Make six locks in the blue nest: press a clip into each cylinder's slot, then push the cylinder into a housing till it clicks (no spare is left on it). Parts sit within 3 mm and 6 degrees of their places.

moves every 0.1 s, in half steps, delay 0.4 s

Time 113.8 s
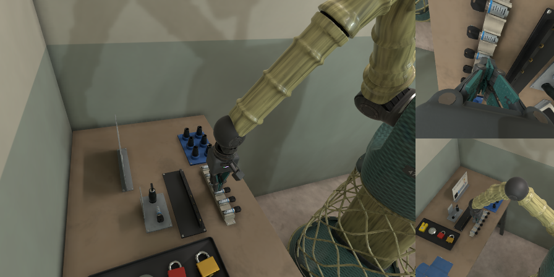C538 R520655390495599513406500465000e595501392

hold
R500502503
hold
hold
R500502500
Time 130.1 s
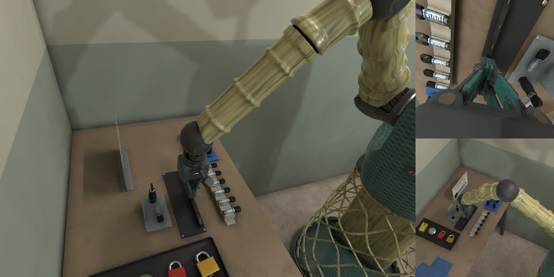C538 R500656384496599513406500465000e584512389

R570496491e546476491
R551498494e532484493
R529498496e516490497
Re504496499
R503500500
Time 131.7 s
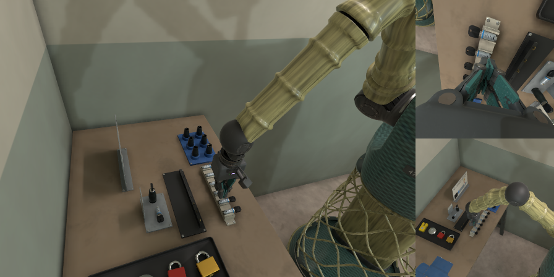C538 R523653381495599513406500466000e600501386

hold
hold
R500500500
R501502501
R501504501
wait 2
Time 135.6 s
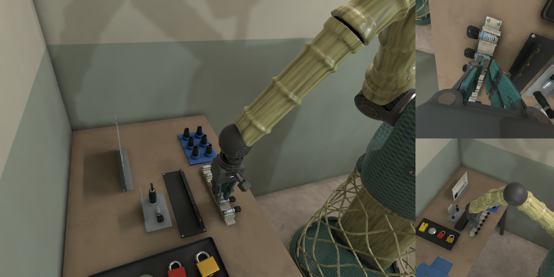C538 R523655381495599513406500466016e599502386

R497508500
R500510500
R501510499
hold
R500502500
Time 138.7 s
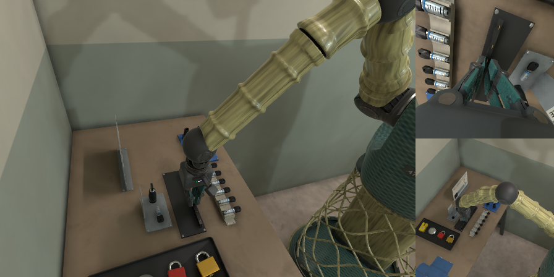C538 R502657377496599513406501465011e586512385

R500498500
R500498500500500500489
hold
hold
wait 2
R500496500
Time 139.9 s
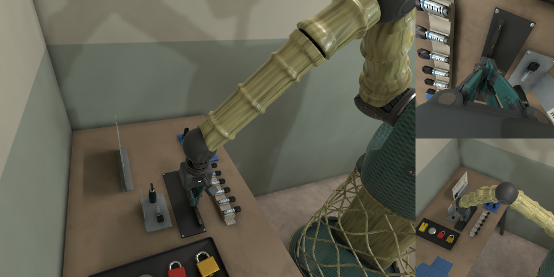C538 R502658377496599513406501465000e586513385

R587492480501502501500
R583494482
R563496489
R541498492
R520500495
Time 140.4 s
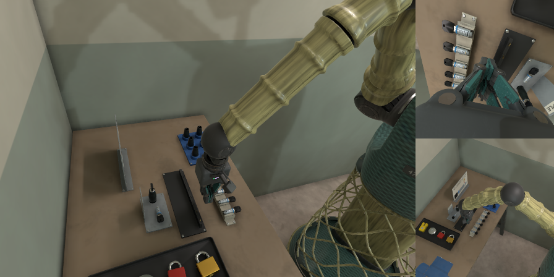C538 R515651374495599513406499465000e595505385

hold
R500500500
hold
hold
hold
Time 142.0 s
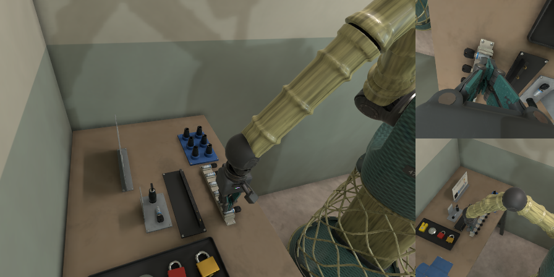C538 R527655371495599513406500466000e603504380

R503502500
R503502500
R503504500
hold
R499502499
R499502499
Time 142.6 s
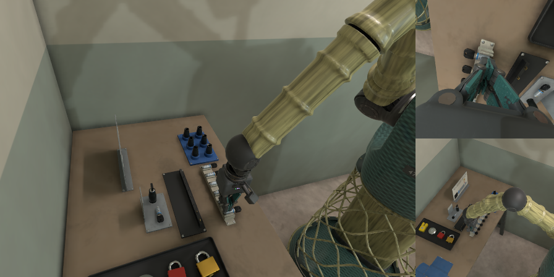C538 R527656371495599513406500466000e603504380

R499504499
hold
R501502499
hold
R501502501
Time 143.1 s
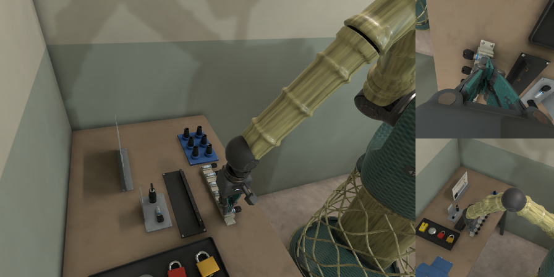C538 R527657371495599513406500465000e603504379

hold
R500504503
hold
R500502503
hold
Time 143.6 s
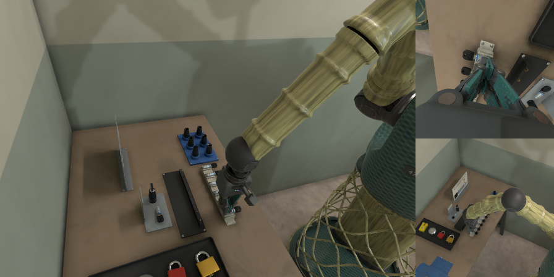C538 R527657371495599513406500466000e602505379

R500504500
hold
hold
hold
R499496499
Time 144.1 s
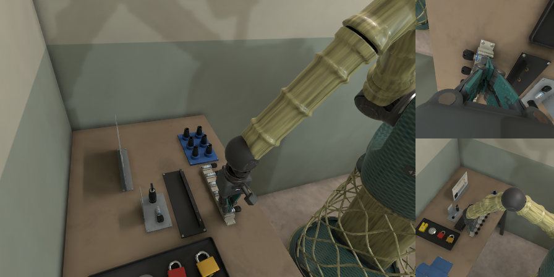C538 R527657371495599513406500466000e602504380

R497494500
hold
R500498500
hold
hold
R500498500500500500510
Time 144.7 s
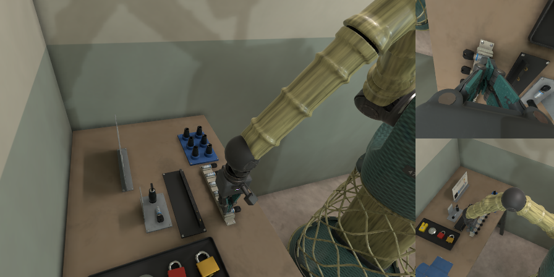C538 R527656371495599513406500466000e602504379

hold
R500496500
R501492499
R501490499
R497492500500500500492
R493496501
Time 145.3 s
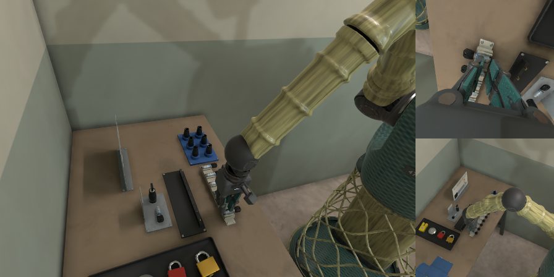C538 R527656371495599513406500465016e603504380

R489498499
R489500499
R493502498
R497508500
R500510500
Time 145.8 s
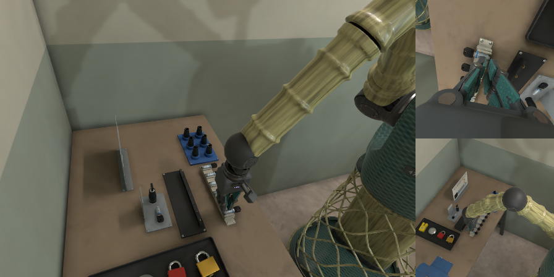C538 R526654371495599513406500465009e603504380

R500510500
R501506499
hold
R500496500
R500492500
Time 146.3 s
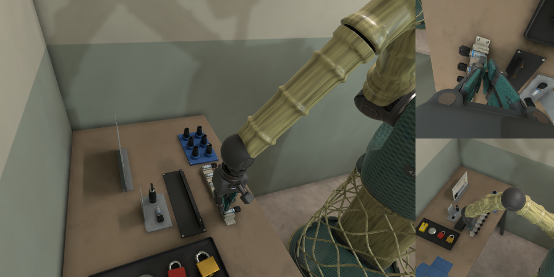C538 R524656371495599513406500465006e601505380

R500488500
R501490501
R500494500
R500498500
hold
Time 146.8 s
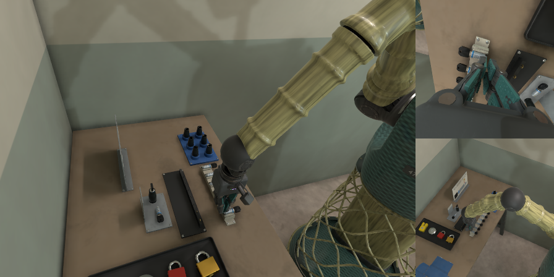C538 R524656371495599513406500465006e601505380

hold
R501474501500500500521
R500444503
R498410504
R498390504
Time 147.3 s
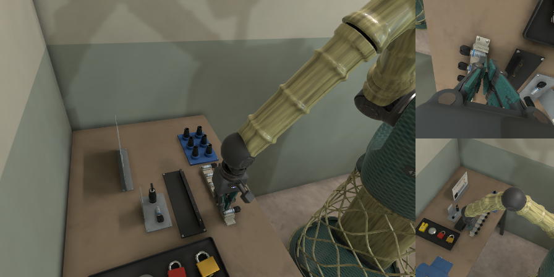C538 R524654371495599513406500465006e602504380

R498390504
R498402504e544460533
R498428504
R497454503
R500478500
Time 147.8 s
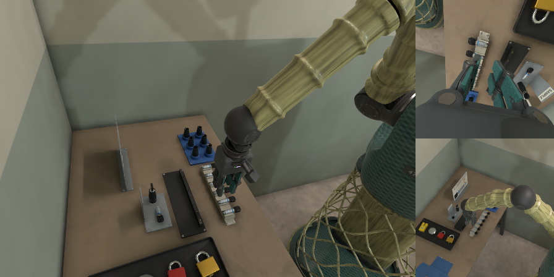C538 R524634372495599513406499465027e611496385

hold
hold
hold
R500500500 B499500499
B493500489
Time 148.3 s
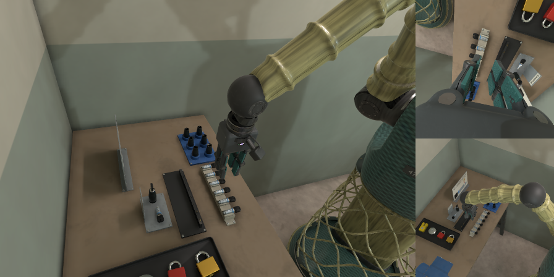C538 R524619373495599513406499466027e619489390

B484500472
R504496507 B475501454
R502496509 B470502445
B471502448
B477501461
B488501480
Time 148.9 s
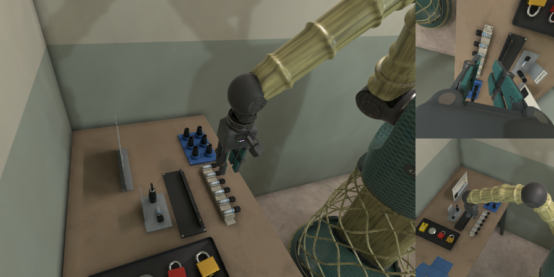C538 R525620380495599514405500468027e621489395

hold
R496502493
hold
hold
hold
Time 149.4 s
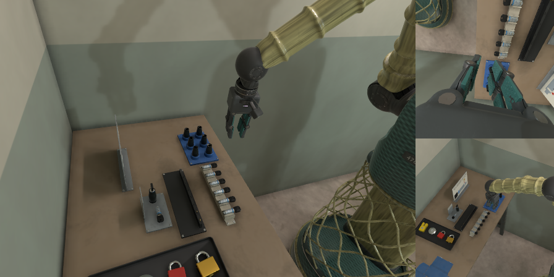C538 R533619417497599513401499484027e630489416

R500502500
hold
hold
hold
B500500500
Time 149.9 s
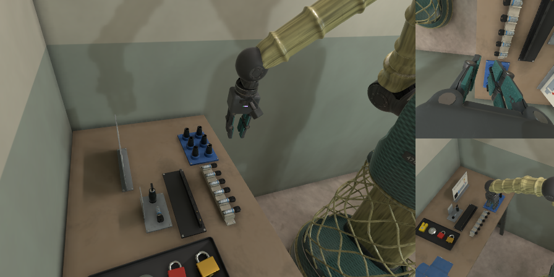C538 R533619416497599514401500484027e630489415

R500502500
R499504501499502501500
R494512503497504506500e491498511
R493520504495506507500e486498518
R491526505494510508500e483500523
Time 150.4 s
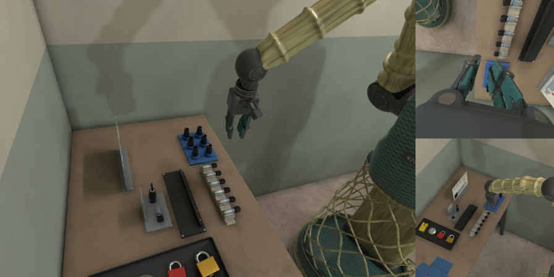C538 R533620416497599514401500483027e630489415

R487530506491512511500e479500530
R486534505488514514500e476498536
R486540505486518515500e471498540
R484544506485520516500e468500545
R484544506484520518500e466502552
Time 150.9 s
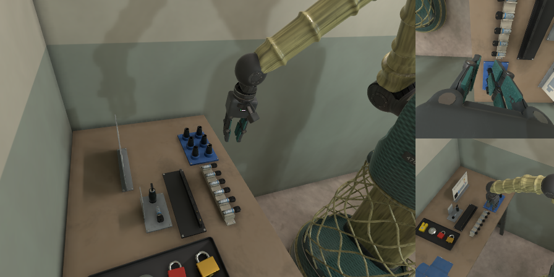C538 R531625417492599510401494490027e627489419

R487544504481522520500e465502556
R489544502478526520500e463504560
R490540501475528520500e461508565
R492538500472528520500e461510567
R494534500472528520500e461512567
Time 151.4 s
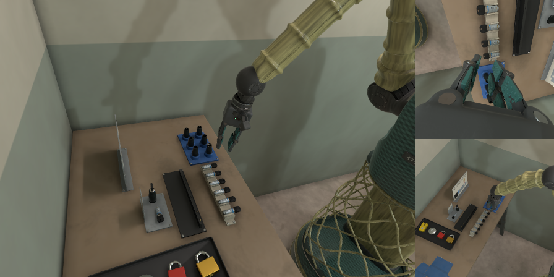C538 R526636418479598499403479509027e619490430

R497528497472530520500e461516570
R499522496469530520500e462518572
R501516499466530520500e464520573
R504512496465530518500e465522572
R507506499465530515500e468524569
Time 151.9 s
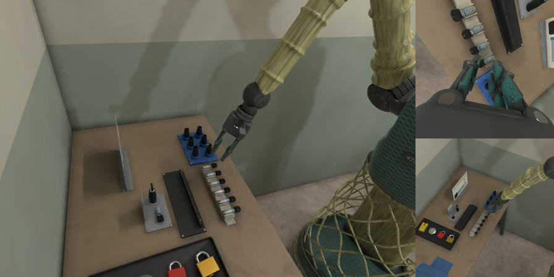C538 R524646419461591486413468537027e608492446

R507500499467526514500e471524567
R507496502468524515500
R510492502470524514500e476526560
R510490505470524511500e482522549
R510488505473520511500e482522546
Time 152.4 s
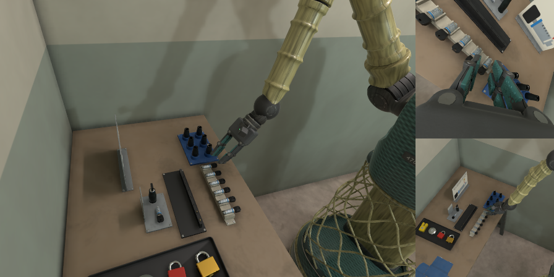C538 R524650418439574473436473572027e599497465

R510488505477518510500e484522542
R508490506480514507500e487520536
R508490506481512506500e490516531
R507490502486510505500e492514524
R504494502490506504500e493510517
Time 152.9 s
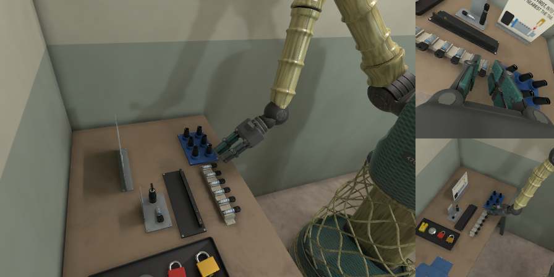C538 R527648419425558469456489589027e593504480

R503496500494504503500
R503498500499502501500
hold
hold
hold
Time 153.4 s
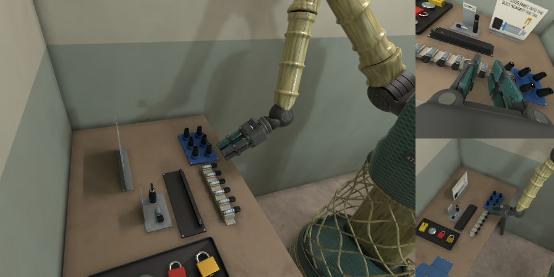C538 R528646420420551469464500593027e591508487

R490518498e478530523
R483536496e458556538
R475550499e455560522
R473550494
R475538490
R478524490
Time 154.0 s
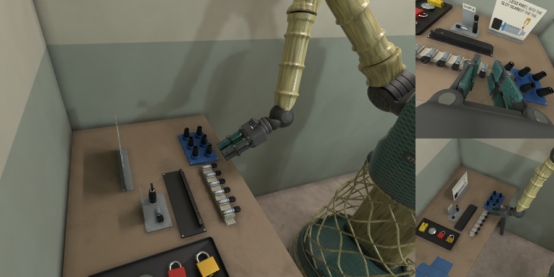C538 R528646420419550470465500594027e589510489

R488512495500502500500
hold
hold
hold
R500500500500500500473
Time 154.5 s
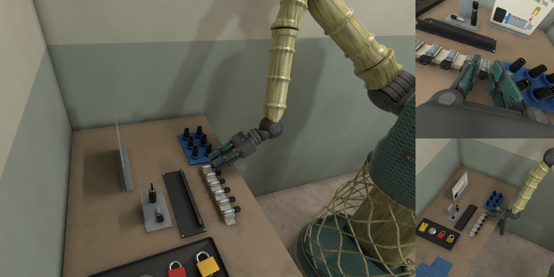C538 R521658418419550470465500594027e579522490

hold
hold
hold
R500496500
R500476500
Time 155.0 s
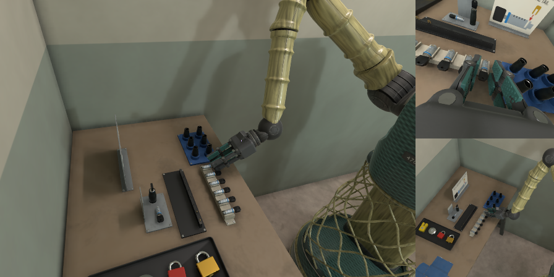C538 R520659418419550470466500594026e579522489

R500452503501500499500
R493432517506500486500e562436539
R486426529510500472500
R479446543515500460500
R478474550519500453500
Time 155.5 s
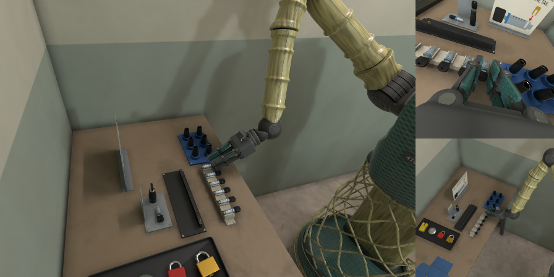C538 R520657418419550470466500594019e580521490

R479488543516500456500e558428388
R481490539515502463500e542450373
R483492537515500465500
R483490535515500465500
R481490533515500465500
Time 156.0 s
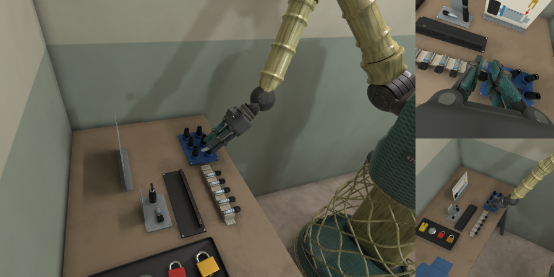C538 R517643426432569475465500594019e600499487

R480490537515500465500
R478492547516500458500
R475490553518500451500
R473488554521500449500
R475490555521500449500
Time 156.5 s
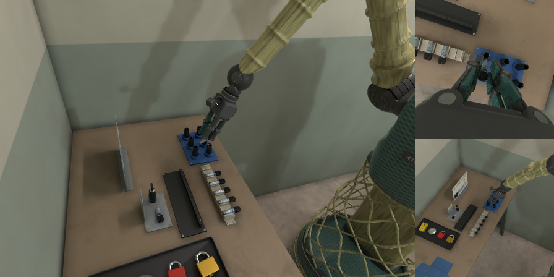C538 R512640437461591485465500594019e607492449

R474490558521500449500
R474490558521500449500
R477496553519500453500
R482506543516498461500
R490520528510498475500
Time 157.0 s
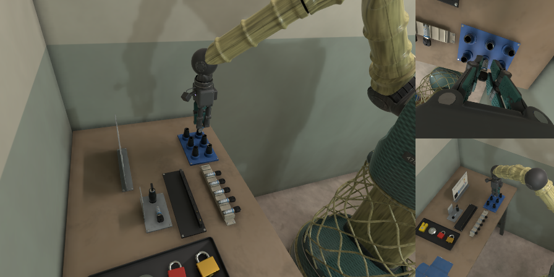C538 R506637450503600500465501594019e596509425

R496530514505500490500
R500522506503500497500
hold
hold
hold
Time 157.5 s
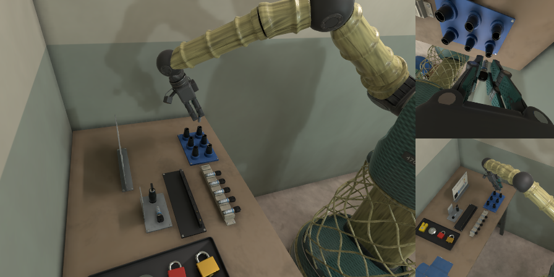C538 R500637463544589516465501594019e578529426

R503502500497500500500
R504504502496500498500
R506506503494500497500
R506508503492500497500
R504510502
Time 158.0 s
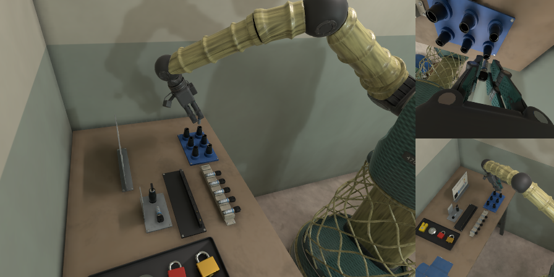C538 R500640464545588517465500594019e577532426

R501510501
R501510499
R500510497
R500510500
R500508500
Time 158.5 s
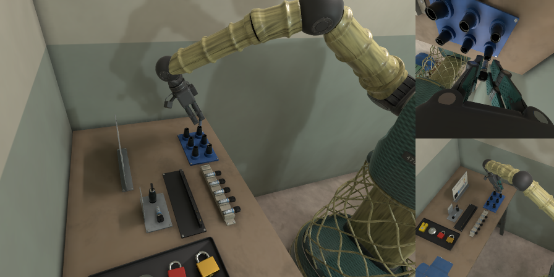C538 R501642465547588512465506593019e576532430

R500508500
R501506499
R501508499
R499508499
R499508499
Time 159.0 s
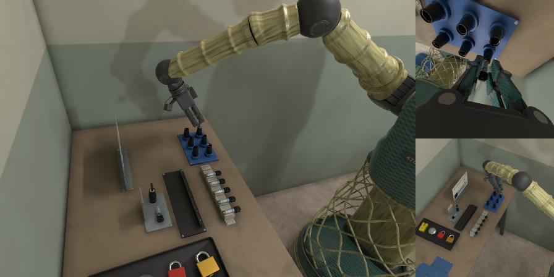C538 R501645465547588512465506593019e575533430

hold
hold
hold
hold
hold
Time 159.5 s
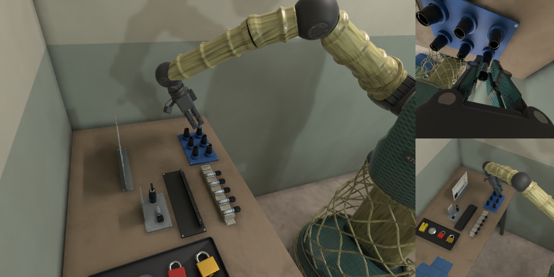C538 R501647465547588512465506593019e574535430

R500502500
R500506500
R500510500
R501510499
R501510499
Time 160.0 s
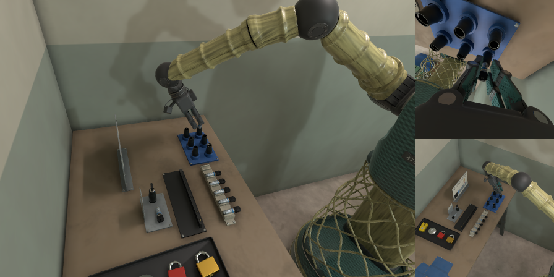C538 R501647465547588512465506593019e574535430

R501508499
R500508500
R500510500
R500510500
R500516500
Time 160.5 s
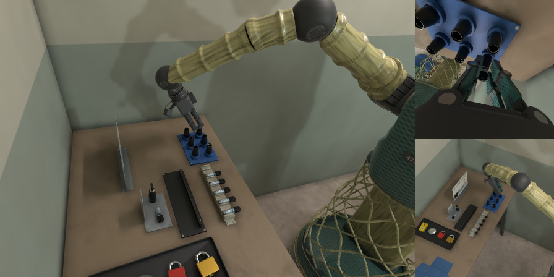C538 R501650465547588512465506593019e573536429

R500520500
R500524500
hold
R499502501500500500500
R499502501499500501500
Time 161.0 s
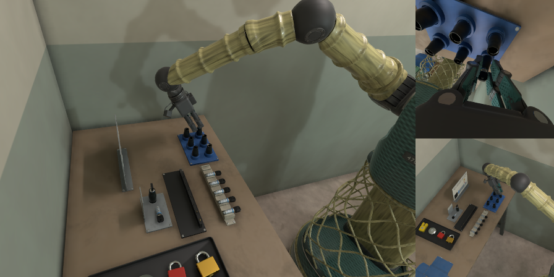C538 R501651465547587513465505593019e572538429

R500502500500500503500
hold
hold
hold
R500500500
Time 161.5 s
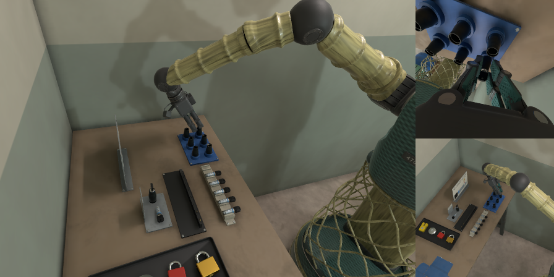C538 R500651465548587512465506593019e572538430

hold
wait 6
R500500500500500500510
R500500500500500500508
hold
R503486497500500503500
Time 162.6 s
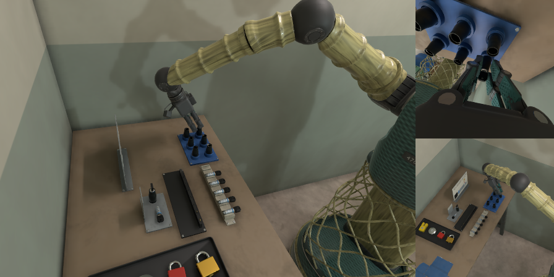C538 R501651465547587513465506593019e572538429

R504464496498500504500
R512456481498498518500
R525466459499496538500
R534478442504494553500
R536490438507496558500
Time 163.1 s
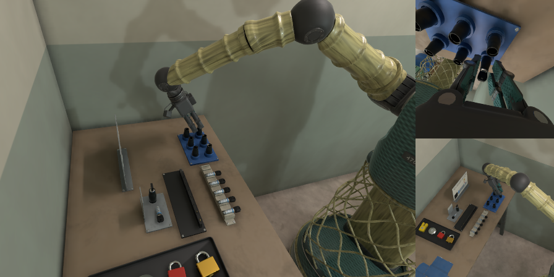C538 R501651465547587512465506593027e573537429

R534502439505498560500
R534506439504500558500
R534504439500502557500
R534502437493502555500
R533504444486502547500
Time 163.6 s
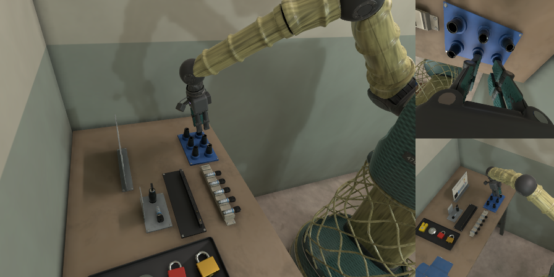C538 R507644453513598515462491592027e593517415

R528504450482500540500
R525504453481498536500
R523504457480496532500e469460666
R522502459477494529500e459480661
R519502458476492527500e456498639
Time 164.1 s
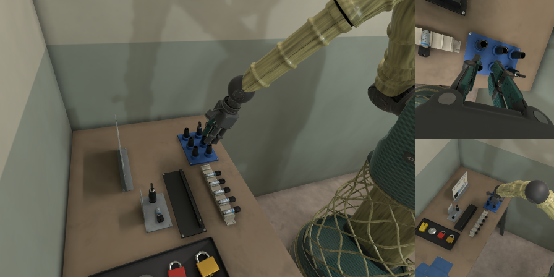C538 R516645437463592512473477593027e614501410

R521502454474490528500e448516625
R525504447473486533500e437536630
R527508446471484534500e420560632
R525520450474484534500e403590631
R519528458480488529500e400608620
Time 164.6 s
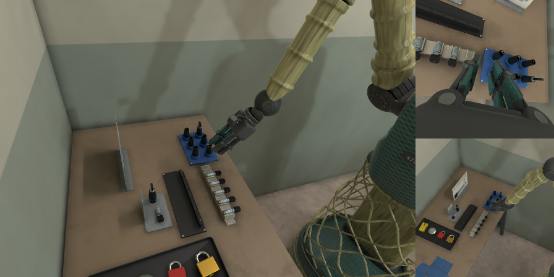C538 R523646425437578495475486596027e608492447

R510534478488494516500e423594585
R500530494
R500518500497498503500
R501506499499498501500
hold
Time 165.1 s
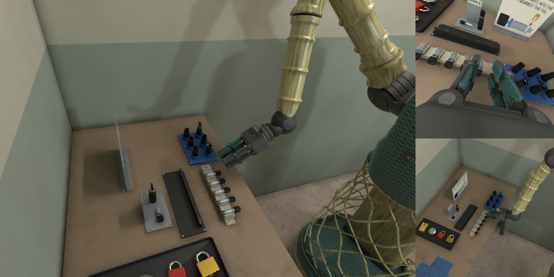C538 R530649412420553472466499594027e587510478

hold
hold
R488512492501504499500
R476524489501506499500
R472526487501506499500
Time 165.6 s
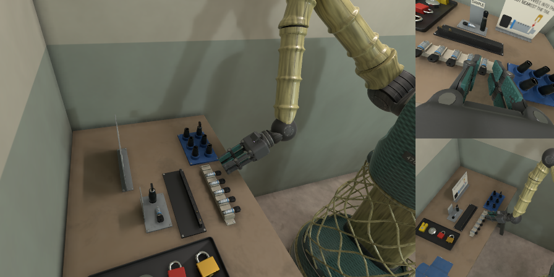C538 R530653411419549469465500594027e581517483

R476520492
R488508495
hold
hold
hold
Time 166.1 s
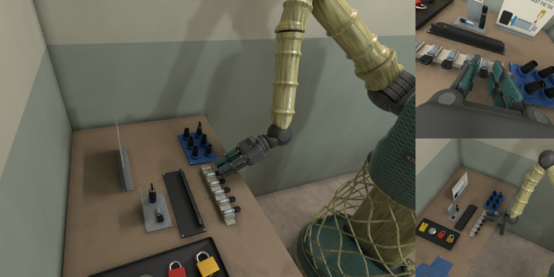C538 R526657409418550473468500595027e578521479

R500498500500500500473
hold
R501500499
hold
R501486499e510486499
